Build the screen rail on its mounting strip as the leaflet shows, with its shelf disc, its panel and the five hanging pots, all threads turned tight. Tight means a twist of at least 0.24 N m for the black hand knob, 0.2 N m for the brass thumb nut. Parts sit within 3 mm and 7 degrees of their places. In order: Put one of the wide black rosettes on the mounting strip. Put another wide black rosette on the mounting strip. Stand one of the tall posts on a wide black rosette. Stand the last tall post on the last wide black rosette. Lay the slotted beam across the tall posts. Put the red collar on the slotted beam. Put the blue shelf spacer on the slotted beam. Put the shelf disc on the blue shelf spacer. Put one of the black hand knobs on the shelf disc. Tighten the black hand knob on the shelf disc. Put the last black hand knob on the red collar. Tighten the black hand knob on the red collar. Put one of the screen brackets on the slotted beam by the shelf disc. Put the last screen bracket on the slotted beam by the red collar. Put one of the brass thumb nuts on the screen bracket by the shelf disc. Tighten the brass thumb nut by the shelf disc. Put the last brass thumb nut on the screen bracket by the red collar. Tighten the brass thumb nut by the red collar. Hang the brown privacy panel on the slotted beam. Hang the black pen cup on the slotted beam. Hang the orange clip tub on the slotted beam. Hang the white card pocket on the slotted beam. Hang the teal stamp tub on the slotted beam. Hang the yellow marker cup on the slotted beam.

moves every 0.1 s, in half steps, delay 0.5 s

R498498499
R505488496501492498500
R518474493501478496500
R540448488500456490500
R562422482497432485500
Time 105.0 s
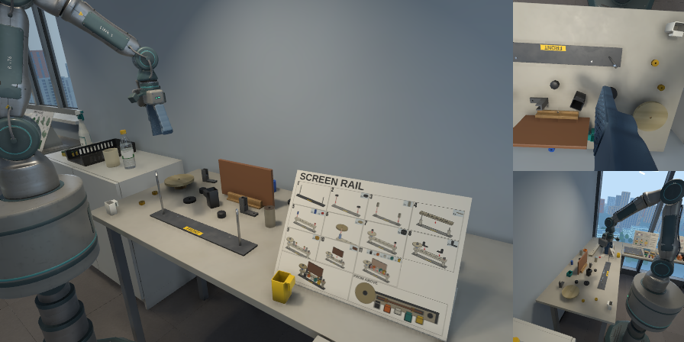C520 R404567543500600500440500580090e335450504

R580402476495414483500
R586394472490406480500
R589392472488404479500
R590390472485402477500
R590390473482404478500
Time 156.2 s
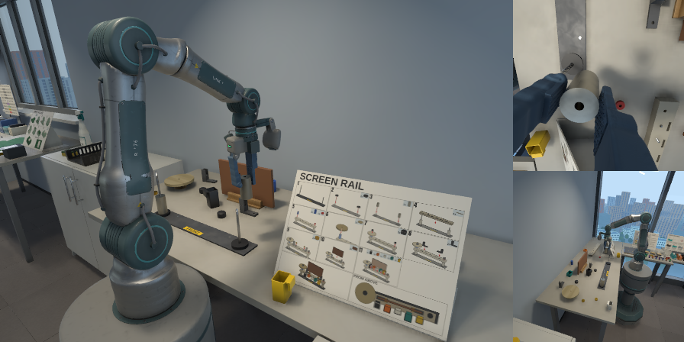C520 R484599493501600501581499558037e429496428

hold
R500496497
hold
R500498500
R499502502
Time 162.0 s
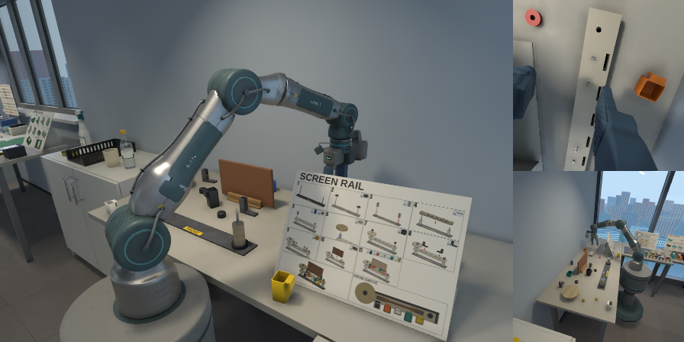C520 R561618502499600499572501569068e483525455

R505512493
hold
hold
hold
hold
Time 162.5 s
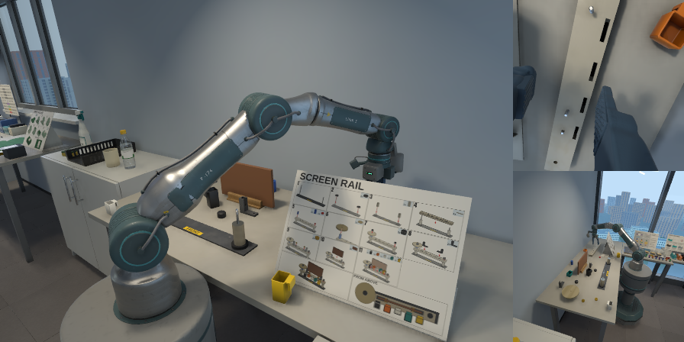C520 R583627487499600500567501574068e498539451

hold
R494496503
hold
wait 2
R497510500
R497522500
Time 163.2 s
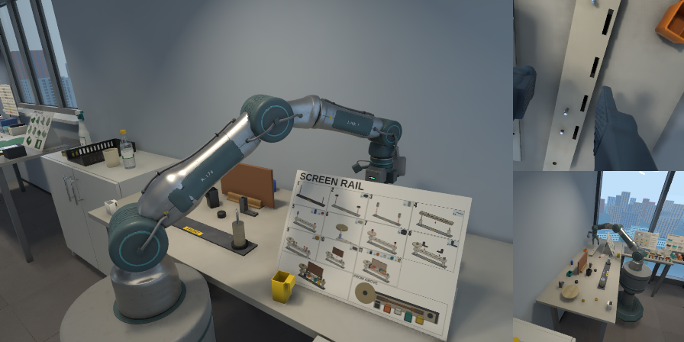C520 R584628486500600500567500574068e498540450

R497542500
R499554499
R499560499
R497556500
R496544498
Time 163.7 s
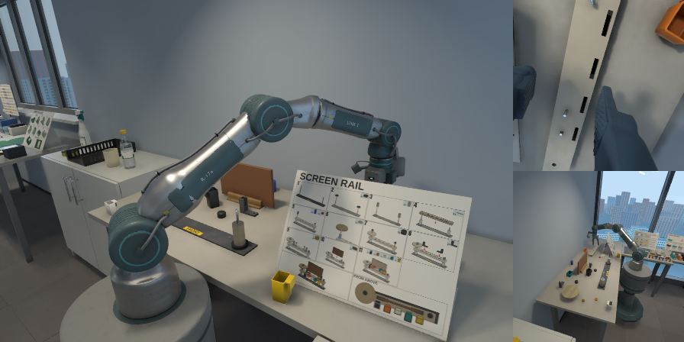C520 R584631486500600500567500574068e499540451

R494530497
R493514495
R493506495
hold
R497498500499500499500
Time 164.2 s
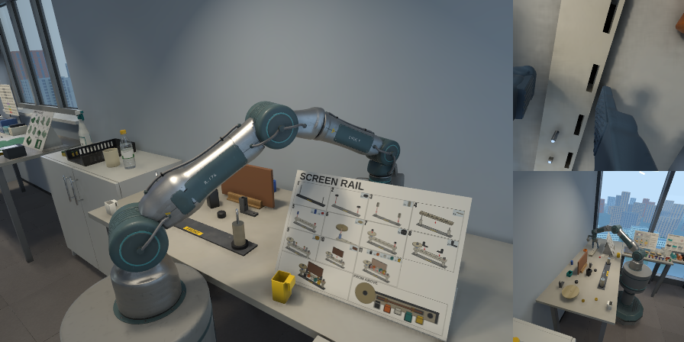C520 R584645486499600500567500574068e501545452

R497498500499500499478
hold
hold
hold
hold
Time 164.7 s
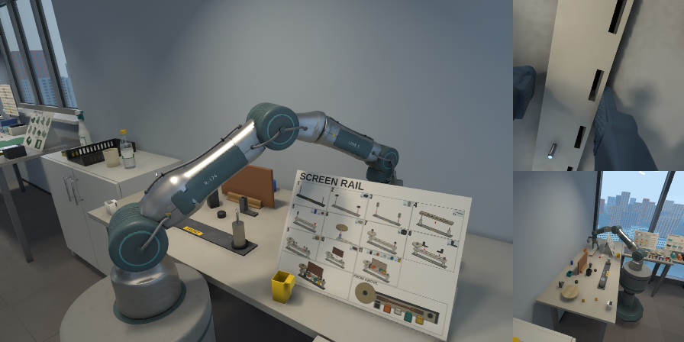C520 R583648485500600500567500574068e502545452

hold
R497488500
R497476500
R497448500
R497420500
R499396501
R499386501
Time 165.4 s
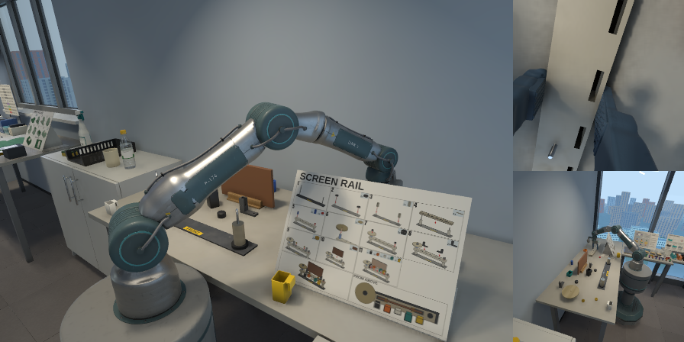C520 R583648485500600499567500574056e501545452

R497384500
R497386500
R497390500
R497398500
R497422500
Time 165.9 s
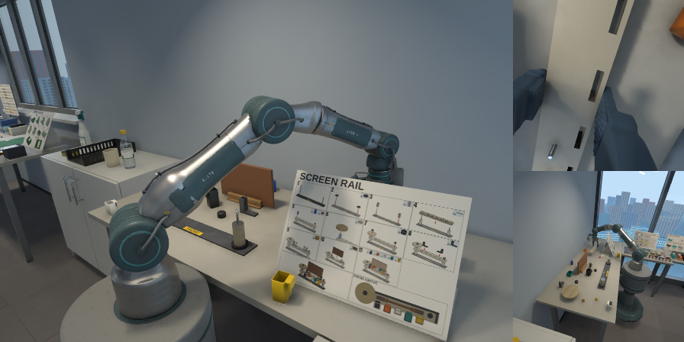C520 R583632485501600500567500574056e497538450

R497446500
R497472500
hold
hold
hold
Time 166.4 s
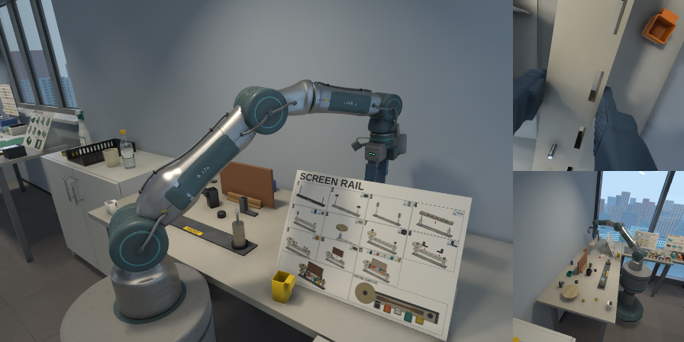C520 R583608485501600500567500574056e495534449

R494492500499500501500
B499503500
B497513500
B494527500
B490541500
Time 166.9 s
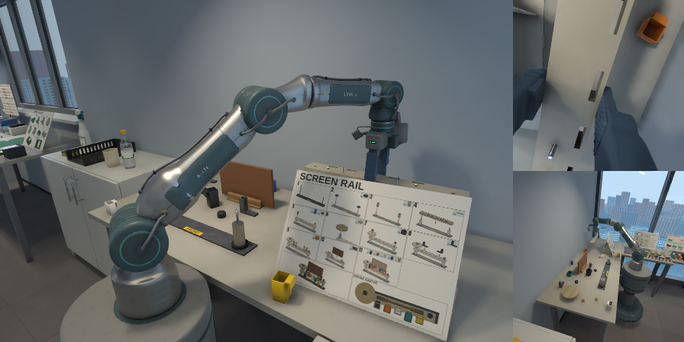C520 R584602485501600500567500574056e495534449

B487552500
B486558500
B486561500
B486559500
B487554500
B489545500
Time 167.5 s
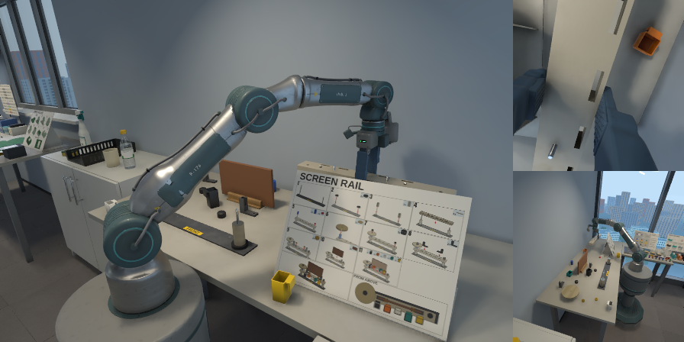C520 R576602492500600500567500574056e487534455

B492533500
B495518500
hold
hold
hold
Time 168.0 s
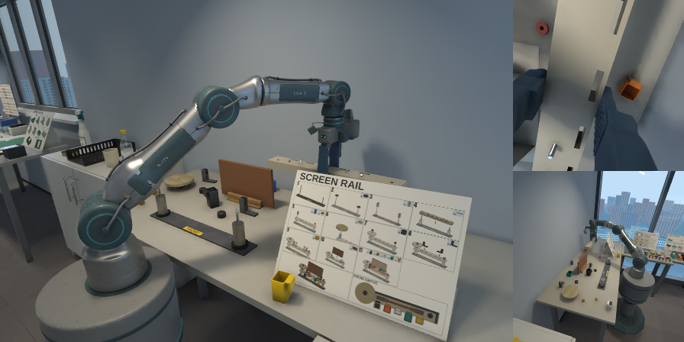C520 R552602512500600500567500574056e464534475

hold
hold
R486482499499490501500
R473474497499476501500
R446464496498452501500
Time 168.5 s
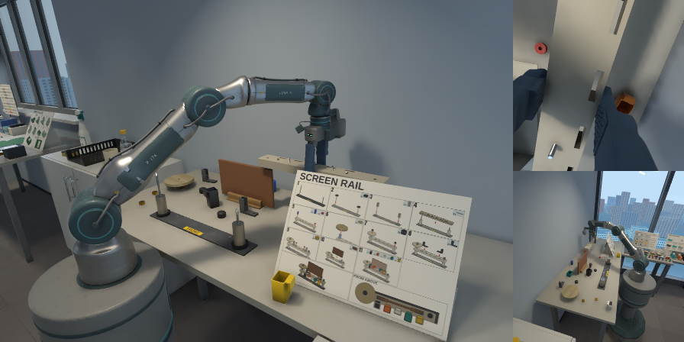C520 R545602517500600500567500574056e457534481

R422464497498432501500
R405468495498414501500
R397478493499408503500
R396484494499404502500
R398484493498404502500
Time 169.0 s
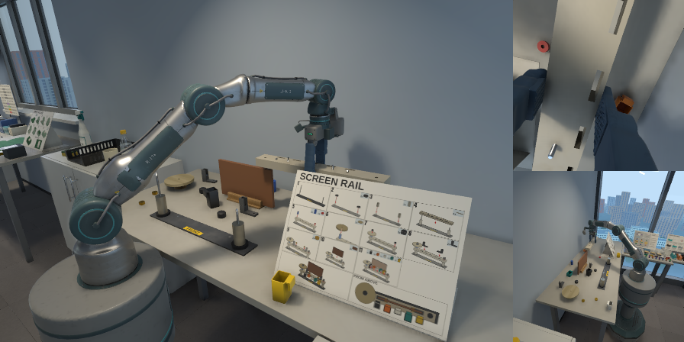C520 R543600517500600500560500580056e455532480

R396480492498404502500
R398480491497406501500
R396482494499406502500
R397482494499404502500
R398482493498404501500
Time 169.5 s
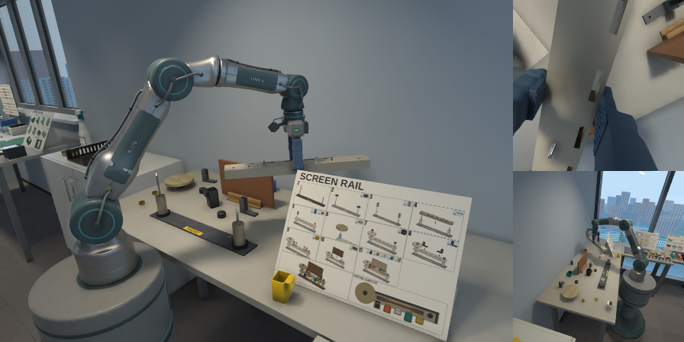C520 R521595516500600500486500599056e435513475

R398482493497404499500
R399484492499406498500
R397482493500406500500
R398482493500404500500
R402486493500406500500
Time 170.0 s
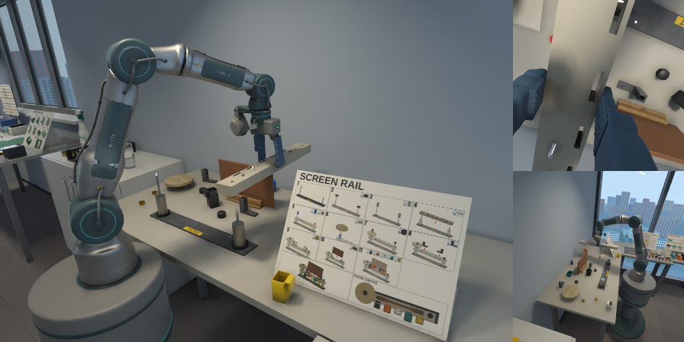C520 R494593514499600501414499550056e415502468

R415494492500420500500
R433500494500438500500
R460504498500464500500
R482504498503484500500
R496500498
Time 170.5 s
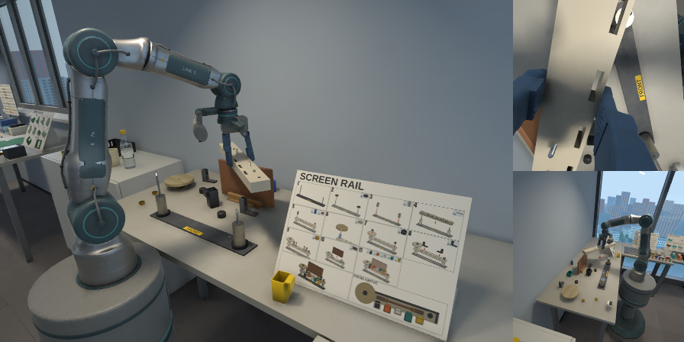C520 R468590513499600499407499463056e395496459

R499496498
hold
hold
R487494497503500497500
R471498496
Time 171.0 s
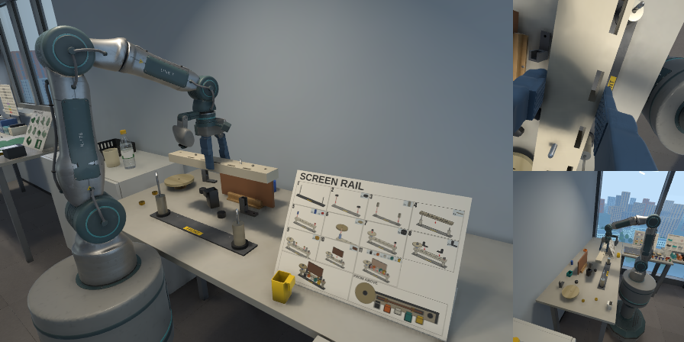C520 R454592512499600499437499423056e386495453

R450502493
R438504492
R431506490
R431506490503498500500
R434508490
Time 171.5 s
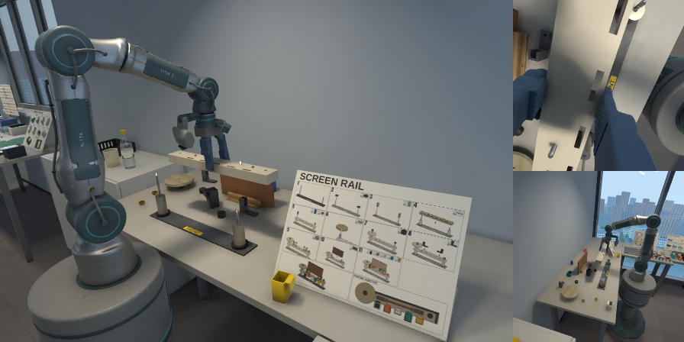C520 R452592512500600500436500423056e384495452

R441508492
R462510495
R482512497
R494508499
R499504498
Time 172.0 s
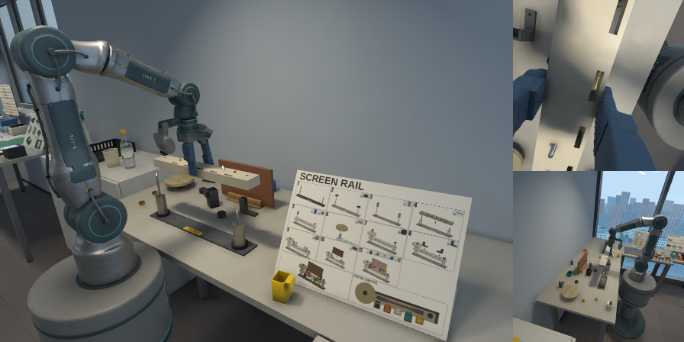C520 R436595510500600500437500423056e376495443

R500502500
R501504502
R497502497
R494500492
R496500498
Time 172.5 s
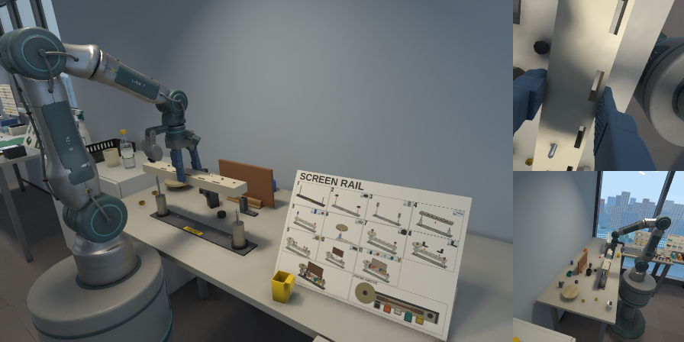C520 R429599509500600500437500423056e375495441

R501500507
R498500504
R493498495
R492498496
R498498507
